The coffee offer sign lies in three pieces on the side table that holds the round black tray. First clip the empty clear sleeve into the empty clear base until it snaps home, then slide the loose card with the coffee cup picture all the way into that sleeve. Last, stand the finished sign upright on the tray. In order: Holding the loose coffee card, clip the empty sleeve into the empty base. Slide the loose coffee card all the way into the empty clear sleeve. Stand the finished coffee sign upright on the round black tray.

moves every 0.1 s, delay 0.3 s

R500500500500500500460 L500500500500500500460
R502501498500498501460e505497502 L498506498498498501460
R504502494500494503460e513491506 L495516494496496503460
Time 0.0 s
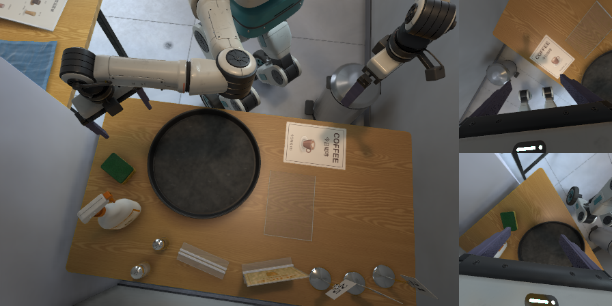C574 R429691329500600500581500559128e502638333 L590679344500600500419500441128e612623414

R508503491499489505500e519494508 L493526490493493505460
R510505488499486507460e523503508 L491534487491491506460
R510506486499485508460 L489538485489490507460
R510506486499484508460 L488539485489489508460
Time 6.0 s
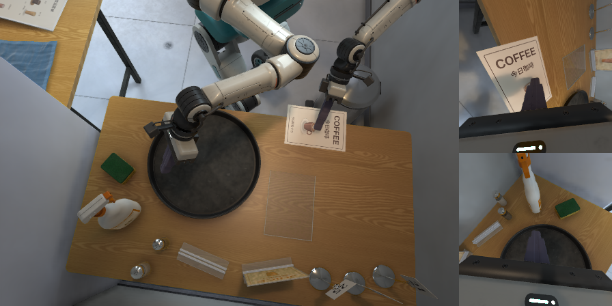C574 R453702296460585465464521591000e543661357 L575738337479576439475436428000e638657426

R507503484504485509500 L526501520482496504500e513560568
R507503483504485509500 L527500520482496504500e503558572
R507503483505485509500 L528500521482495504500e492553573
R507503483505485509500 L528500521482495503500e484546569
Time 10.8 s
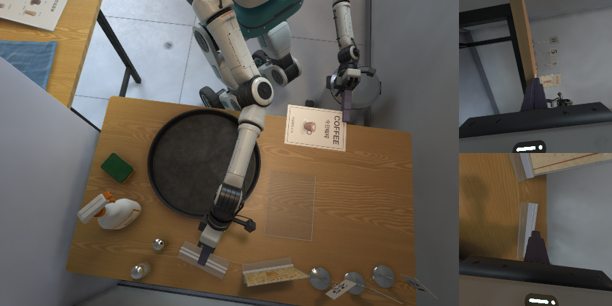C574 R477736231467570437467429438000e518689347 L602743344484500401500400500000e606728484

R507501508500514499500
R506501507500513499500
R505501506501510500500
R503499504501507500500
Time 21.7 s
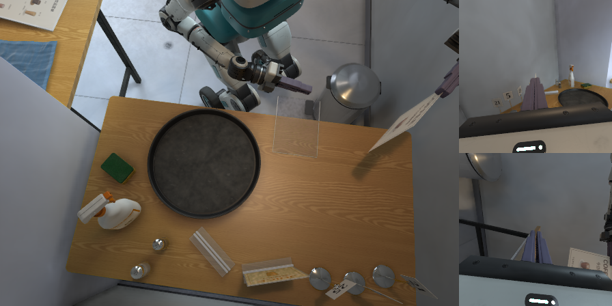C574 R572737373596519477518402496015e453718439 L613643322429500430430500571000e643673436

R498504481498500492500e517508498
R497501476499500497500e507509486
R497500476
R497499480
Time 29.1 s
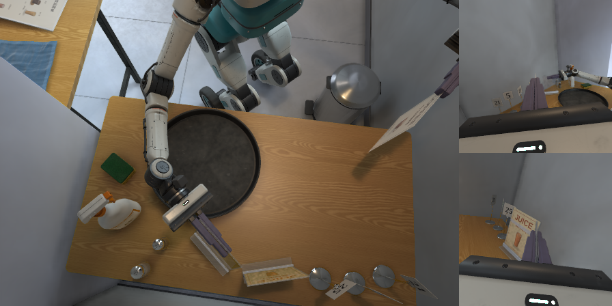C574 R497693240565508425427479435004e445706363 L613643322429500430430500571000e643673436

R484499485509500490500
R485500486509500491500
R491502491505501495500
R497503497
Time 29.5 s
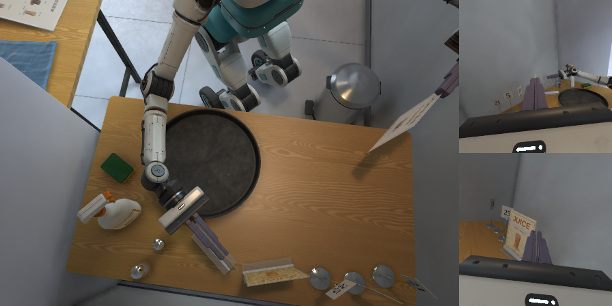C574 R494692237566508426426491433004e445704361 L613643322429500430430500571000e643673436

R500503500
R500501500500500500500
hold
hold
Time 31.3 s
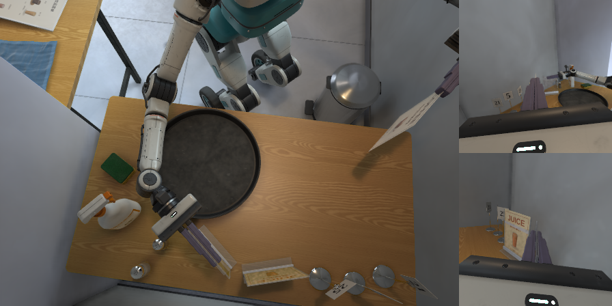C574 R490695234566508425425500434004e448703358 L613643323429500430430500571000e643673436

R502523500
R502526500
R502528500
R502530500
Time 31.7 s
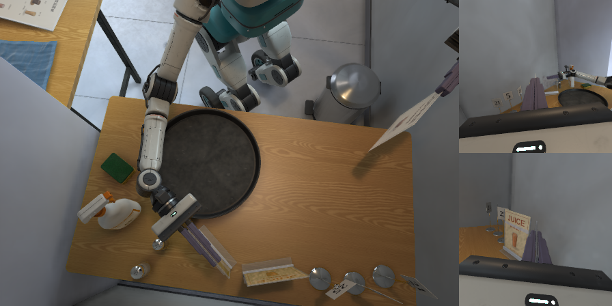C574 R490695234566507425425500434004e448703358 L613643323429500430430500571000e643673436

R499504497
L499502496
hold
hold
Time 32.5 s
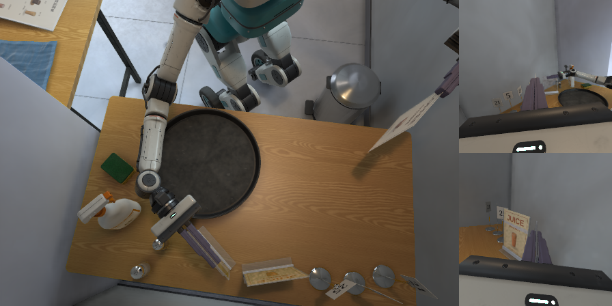C574 R490695233566508426425500434004e448703358 L613643323429500430430500571000e643673436

R501508500
R501510500
R501512500
R501514500
R501516500
R501518500
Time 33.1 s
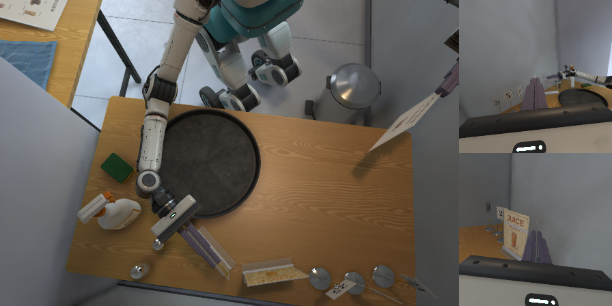C574 R490695233566508425425500434004e448703358 L613643323429500430430500571000e643673436

R502521500
R502523500
R502525500
R502527500
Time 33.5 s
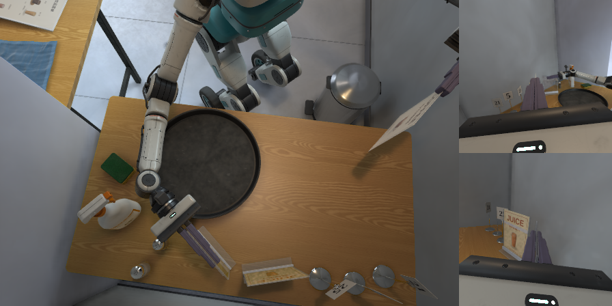C574 R490695234566507425425500434004e448703358 L613643323429500430430500571000e643673436

R502529500
R502532500
R502534500
R502536500
R502538500
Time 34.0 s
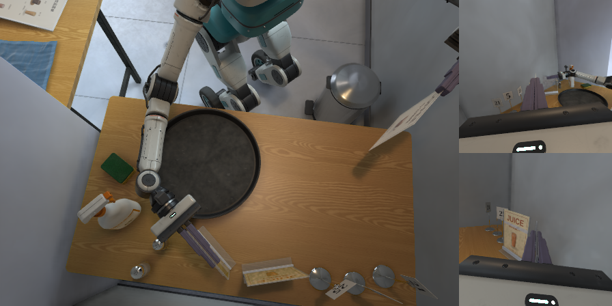C574 R490695234566507425425500434004e449703357 L613643323429500430430500571000e643673436

R502540500
R499505496
hold
R499504498
hold
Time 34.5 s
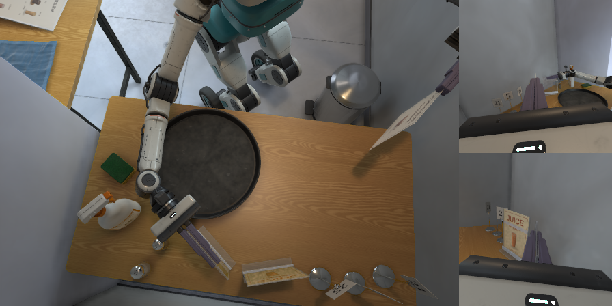C574 R490695234566507425425500434004e449703357 L614643324429500430430500571000e643673436

hold
hold
R500492501
R501481501
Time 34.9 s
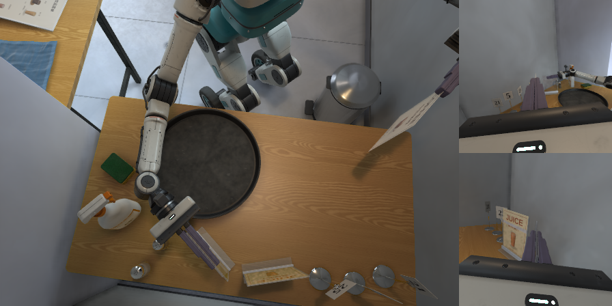C574 R489695233566508426425500434004e449703357 L613643323429500430430500571000e643673436

R504471505500499499500
R508471513500496500500
R517480525499491500500
R526489537499487500500 L500501500
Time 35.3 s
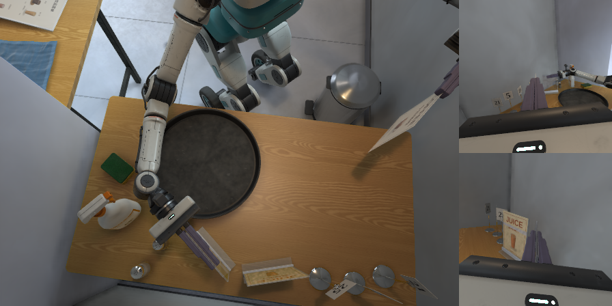C574 R489692233566508426425500433004e448702357 L613643322429500430430500571000e643673436

R530495544500485500500
R531495546500484500500e493505510 L498499500
R531496546499483500500e495504509 L488494501500503500500
R531496547499483500500 L476488503501506499500
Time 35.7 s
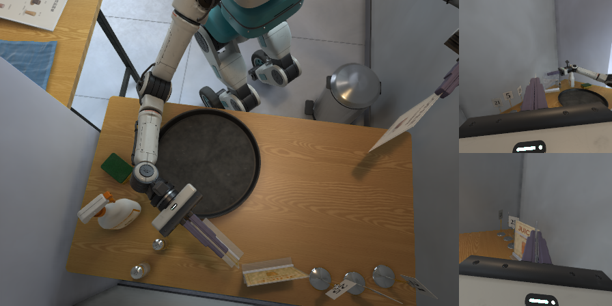C574 R497683243575508434434500425004e444701359 L613643322429500430430500571000e643673436

R531497547499483500500 L466482504501508498500
R530498547500484500500 L459478505501509498500
R530499547500484500500 L454477505501510498500
R530500547500483500500 L454477505501511499500
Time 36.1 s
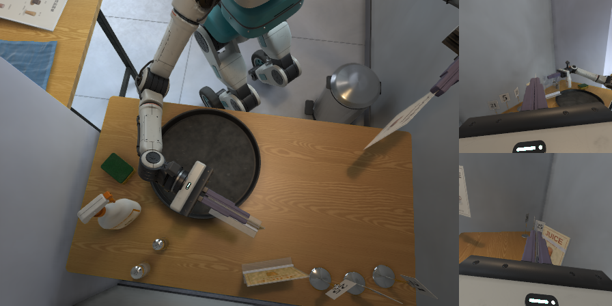C574 R511681263588508453453500412004e442703363 L608641323425501433433500575000e643671435

R530501546500483500500 L454476505501511499500
R529501547500484500500 L454477505501511498500
R528502547499484500500 L455476505501511498500
R528504546499484500500 L456477506501511499500
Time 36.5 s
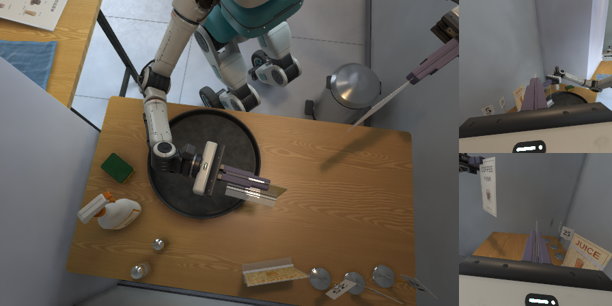C574 R525681283597508476476500403004e442706366 L589631326416504445445500584000e639664428

R528504546500484500500 L460480505501509499500
R528505547500484500500 L465485503501507499500
R527504546500484500500 L474493502500505499500
R525504543500485500500 L482501499500503500500
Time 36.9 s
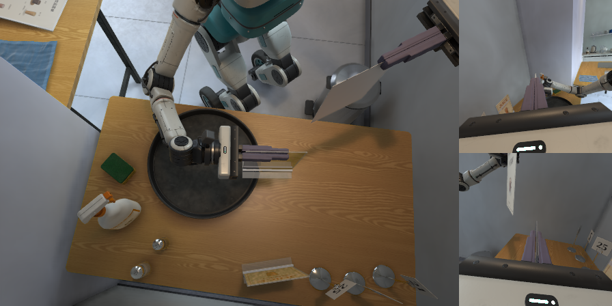C574 R538682303600508500500499400004e445708366 L569620328408507460460500592000e631655419

R521504536500488500500 L488507497500501500500
R515503527500491500500 L490509497
R508501514500495500500 L491510497
R502500504 L492510497
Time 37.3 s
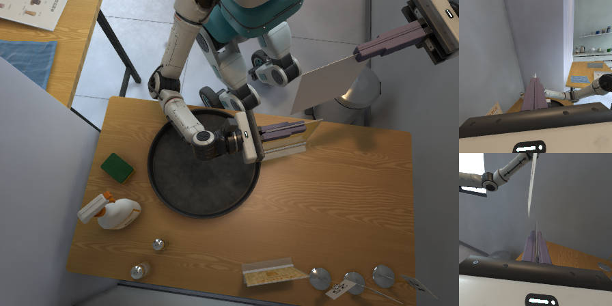C574 R551684322597508523523500403004e449710365 L557617330406509468468500595000e625651415

L495507498
hold
hold
hold
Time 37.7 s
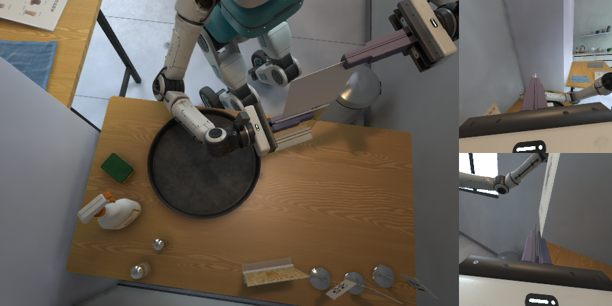C574 R555685330595508531531500405004e452711364 L553621328406509468468500595000e624653414

L499501501500501499500
L498503503
L498506502
L500507501
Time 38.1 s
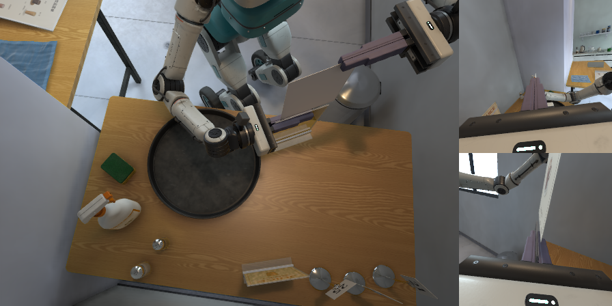C574 R555685330595508531531500405004e452711364 L552622328406509468468500595000e624654414

L501506500
L500504500
L500503500
L500503500
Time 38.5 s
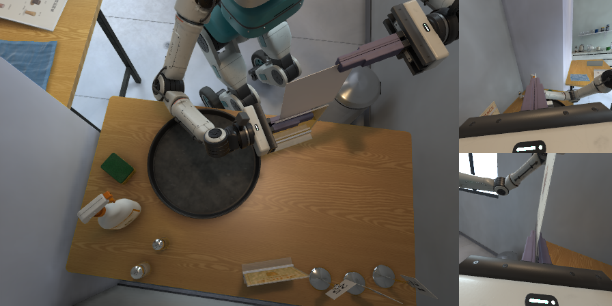C574 R555685329595508531531500405004e452711364 L552624329405510469469500595000e625655414

hold
L500502500
hold
hold
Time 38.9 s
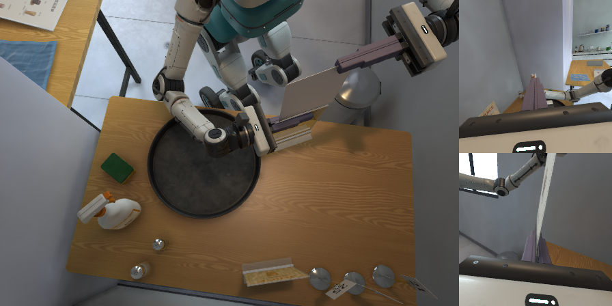C574 R555685329595507531531500405004e452711365 L552625329405509469469500595000e625656414

L500501499
L500501498
L500501498
L500501498
L500501497
L500501497
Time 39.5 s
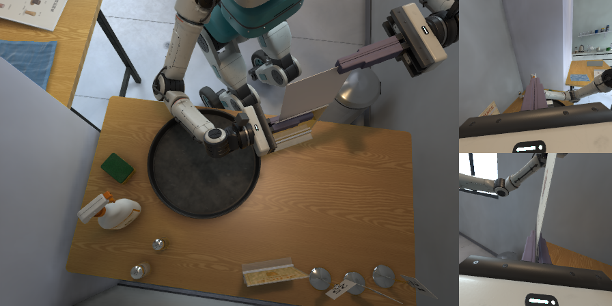C574 R555685329595507531531500405004e452711365 L552625328405509469469500595000e625656414

L500501497
L501499498
L501499498
hold
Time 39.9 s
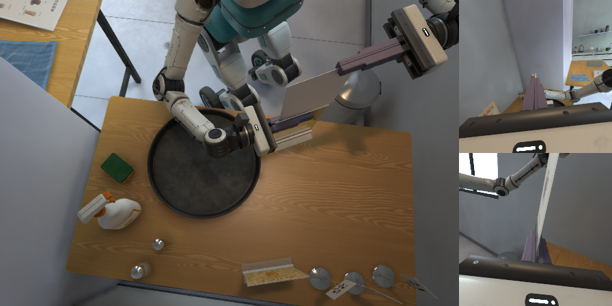C574 R555685329595507531531500405004e452711364 L552626328405509469469499595000e624656414

hold
hold
L499501503
L497502505
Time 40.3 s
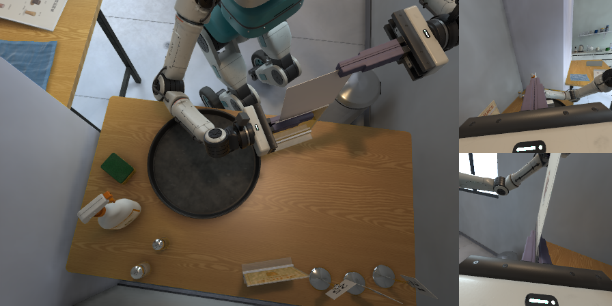C574 R555685329595508531531500405004e452711364 L552625327405510470469499595000e623655413

L496502503
L496502501
L497503500499500500500
L500503500499500502500
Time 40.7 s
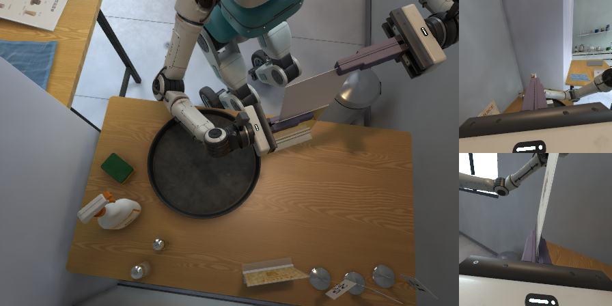C574 R555685330595508531531500405004e452711364 L552626328405509469469500595000e624656414

L504504501499500503500
L507505502498500504500
L507506503498500504500
L507508503499500503500
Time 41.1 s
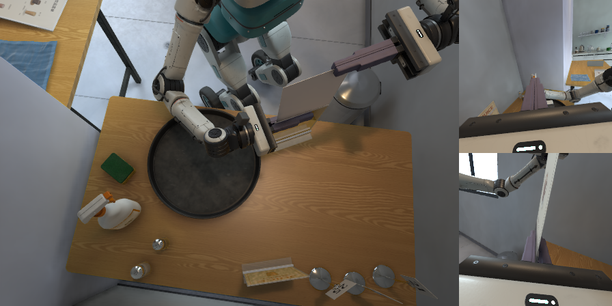C574 R555685329595508531531500405004e452711364 L551627328405508469469500595000e624658414

L505511502499500502500
L504515501500500501500
L502520500
L501523499e498515501
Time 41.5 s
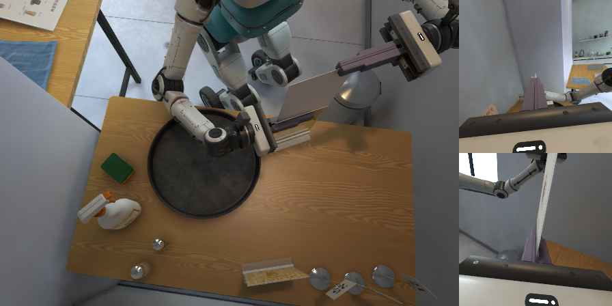C574 R555686330594510531531500405004e451711364 L554629329405502469469501595000e626663416

L500522498
R501487500
hold
hold
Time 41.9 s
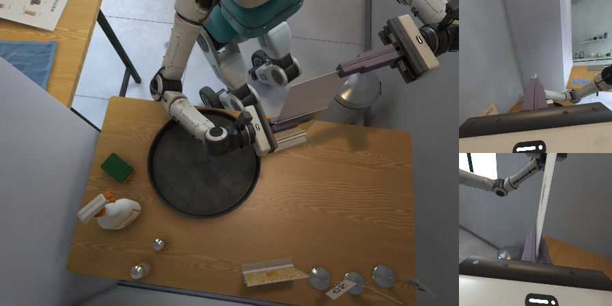C574 R555688329594516531531500405004e450709363 L555631330405500469469501595000e627667417

L500516498
hold
L500514498
L499509498
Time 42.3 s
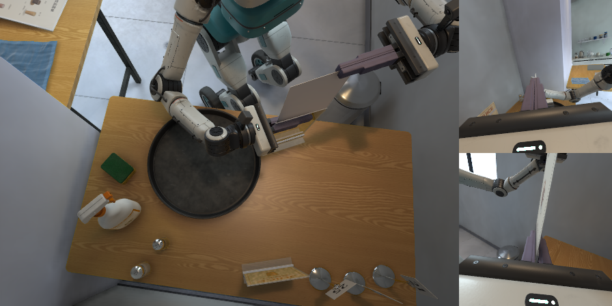C574 R555688329594515531531500405004e450709363 L555632330405500469469501595000e626667417

L497504497501500498500
L495498497502500497500
L493494496502500497500
L492493496502500497500
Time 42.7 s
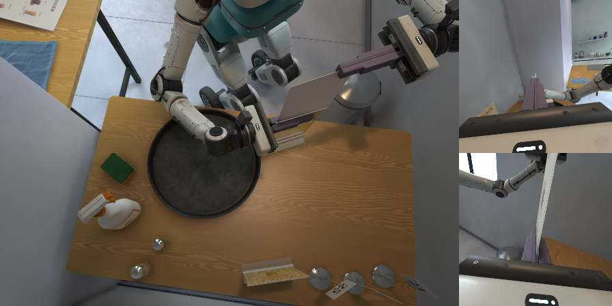C574 R555687329594513531531499405004e451709363 L555631330405501469469501595000e626667417

L491493496501500497500
L494494498500500498500
hold
hold
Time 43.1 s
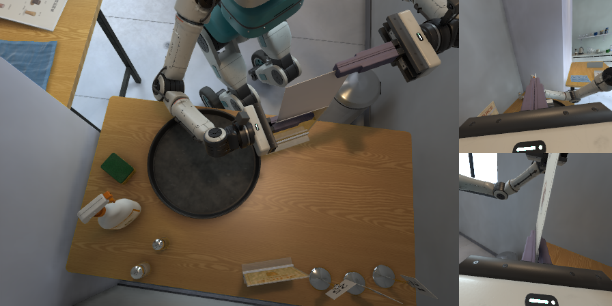C574 R555684329595507531531499405004e452711364 L552628328405506469469500595000e625661415

hold
hold
hold
L501500500
L503500501499500503500
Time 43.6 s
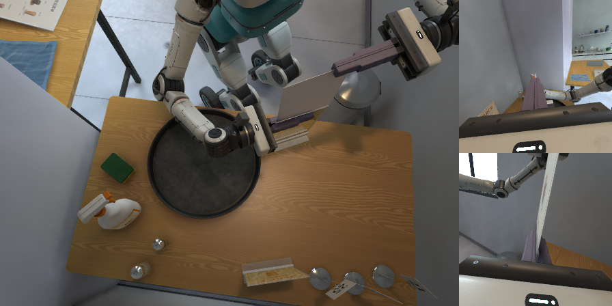C574 R555685329595508531531500405004e452711364 L551627328405508469469500595000e624658414

L504501502499500504500
L504501502498500504500
L504501502498500504500
L504501502498500504500
L504501501498500504500
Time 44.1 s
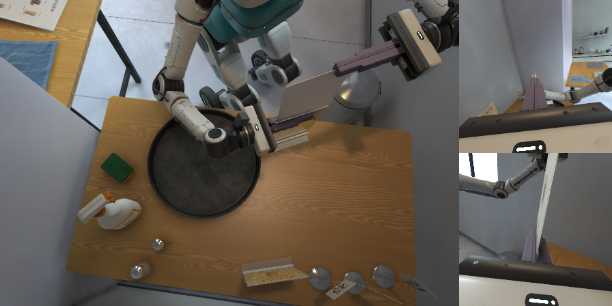C574 R555685329595508531531500405004e452711364 L552628328405506469469500595000e625660415

L504501501499500504500
L503502501499500504500
L502503502
L501504501499500503500
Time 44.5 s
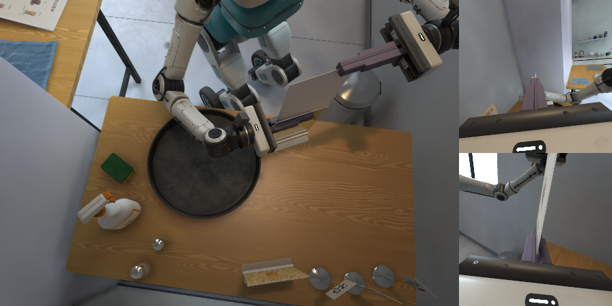C574 R555685329595508531531500405004e452711364 L554628329405501469469501595000e626664416

L502505501
L501505500499500502500
L501504500
L501504500
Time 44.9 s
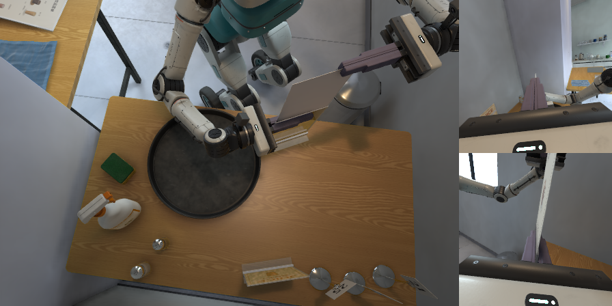C574 R555685329595508531531500405004e452711364 L556630330405498469469500595000e626667417

L501504501
L501503501
L500501500
hold
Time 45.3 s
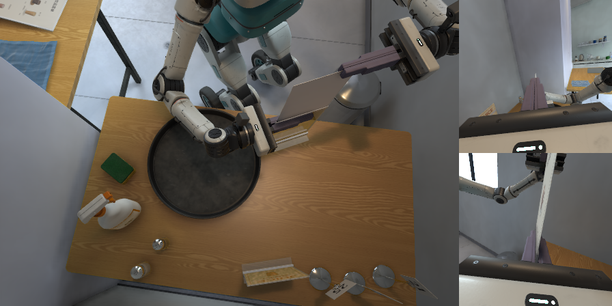C574 R555685329595508531531500405004e452711364 L556632330405497469469500595000e626669417

hold
L499512500
L499526500
L499534499
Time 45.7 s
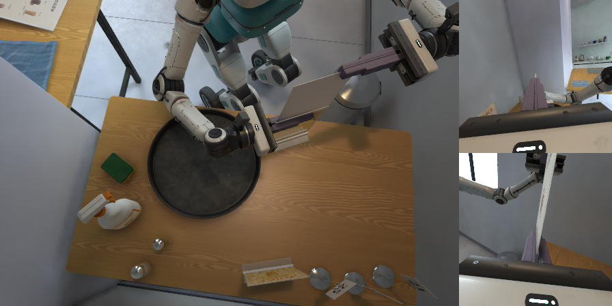C574 R555685329595508531531500405004e452711364 L557633330405496469469500595000e627670418

L499535500
L499536500
L499538500
L499537499
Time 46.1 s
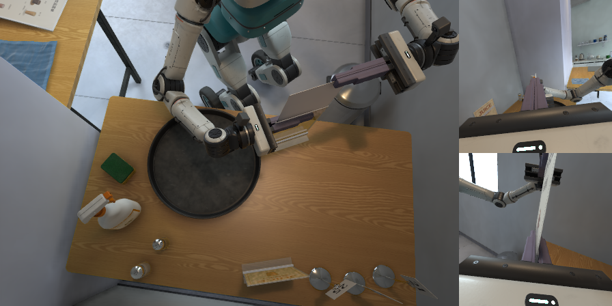C574 R555685329595508531531500405004e452711364 L556644330405496469469500595000e626675419

L498537499
L498535499
L498532500
L499524500
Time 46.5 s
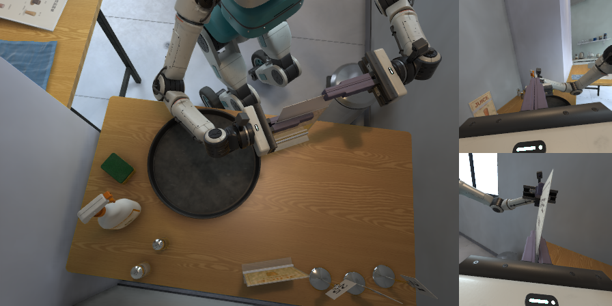C574 R555685329595507531531500405004e452711364 L556660330405495469469500595000e625684422

L499517500
L499513500
L499512500
L499507500e495505499
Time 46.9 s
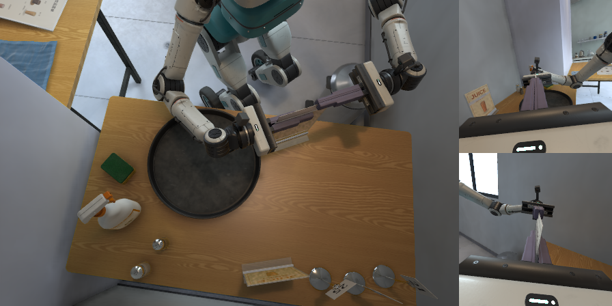C574 R555685329595507531531500405004e452711364 L555672330405495469469500595000e623690424

L499502500500500499514e497502498
hold
hold
hold
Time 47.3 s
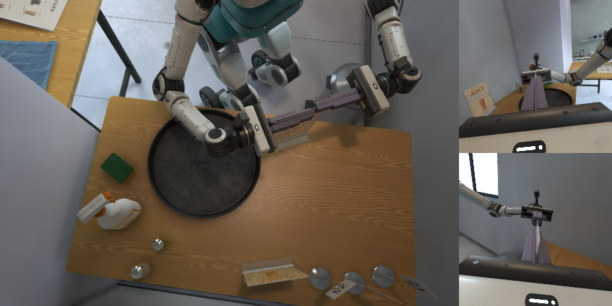C574 R555685329595507531531500405004e452711364 L555676330405495469469500595000e622693425

hold
hold
hold
hold
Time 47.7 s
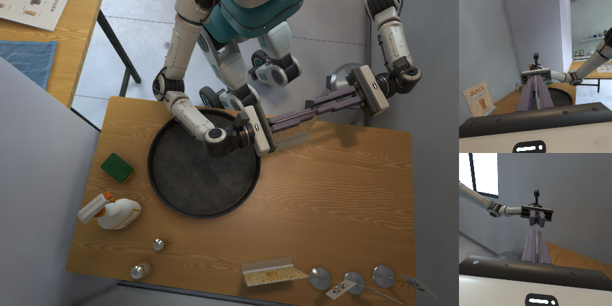C574 R555685329595508531531500405004e452711364 L555676330405496469469500595014e621693424

R488498496500501500500 L503491500
R475497493500502499500 L507483502
R464496490500503498500 L514484505
R458495488501503498500 L521489508
R454496486501503499500 L525492509
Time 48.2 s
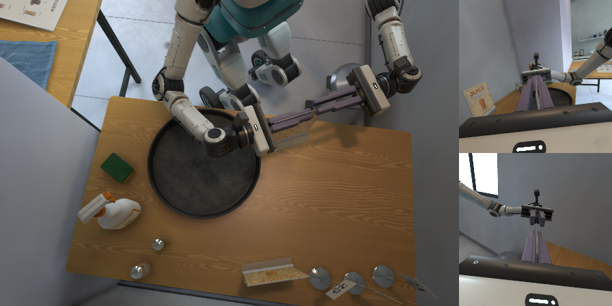C574 R553685329595508530531500405004e451711365 L555675330405496469469500595014e622692424

R453497486500502499500 L525493509
R453499487500502498500 L523494508
R452501487 L519495507
R452501487 L511497505
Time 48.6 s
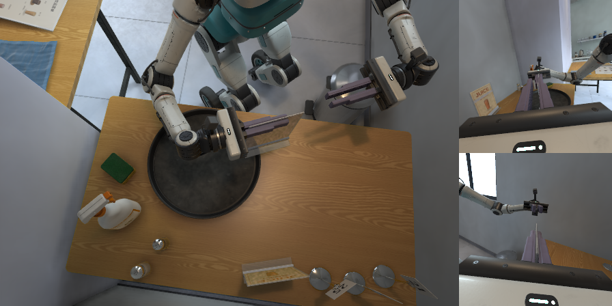C574 R535683324596506526526500403004e443709370 L564669332405496469469500595014e627690426

R452501487500501499500
R453501487
R453501487
R456501487500501500500
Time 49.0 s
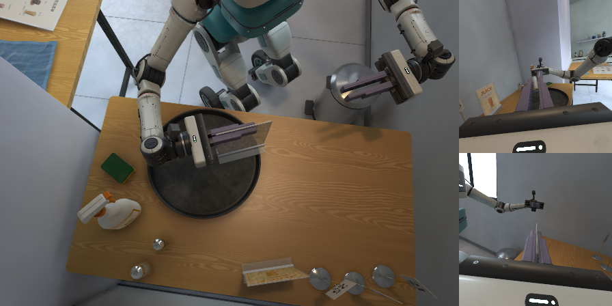C574 R514683319597504524524500403004e437706373 L572667335405496469469501595014e630688429

R461505489
R474513493
R487519496500500499500
R496519499
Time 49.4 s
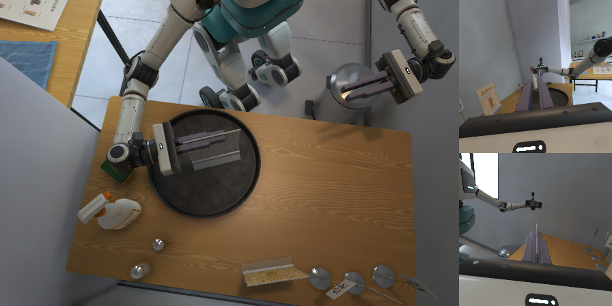C574 R494684314598503522522500402004e433701372 L572667335405496469469500595014e630688429

R500514500
R501510500
R500507500 L500500500
R500504500
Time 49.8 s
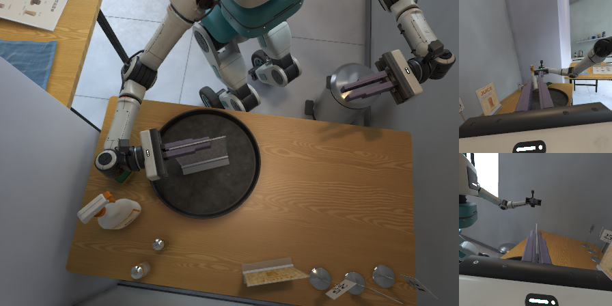C574 R486691312598502521521499402004e433701371 L572667335405496469469500595014e630688429

hold
hold
hold
hold
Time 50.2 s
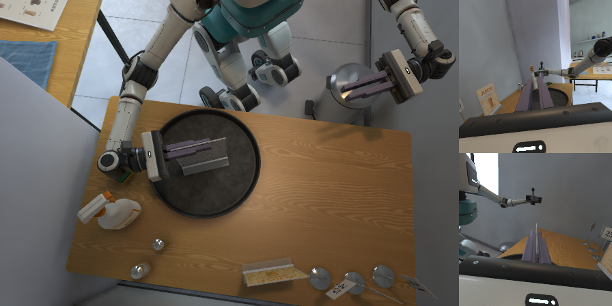C574 R486693312598503521521499402004e433701371 L572667335405496469469501595014e630688429

R500502500
R500502500500500499533
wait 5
R500497500500500500500
R500487500
R500476500
